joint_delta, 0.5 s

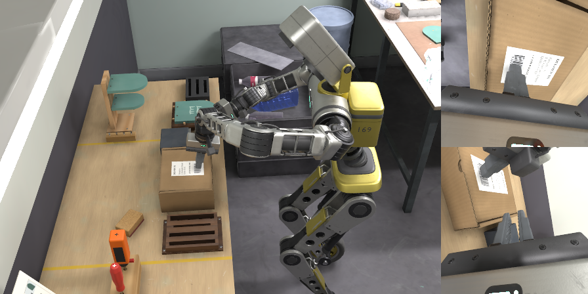R joints 47 26 -56 126 15 -67 144, 480 21 171, 78 53 -34, 37 5 93, 14. L joints 116 30 -121 98 99 -67 -20, 498 138 109, 21 3 -98, 97 12 21, 0. Torso joints 354. Base. Camera 277 1446 1277, 8 -77 -64, -100 -7 -4

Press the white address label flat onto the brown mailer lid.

R498508504503505504498500 L494501500499496502501501 B500500500
